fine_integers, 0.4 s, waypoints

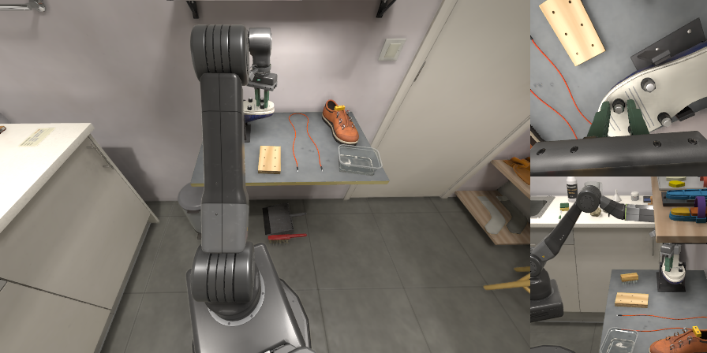R 642 -303 172, -1 0 -100, 71 71 -1, 25. Camera -95 -30 608, 61 -24 -75, -36 -93 0
64199,-30286,17160,-11972,-28978,69,2473

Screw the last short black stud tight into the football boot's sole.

64196,-30346,17148,-11975,-29040,61,0
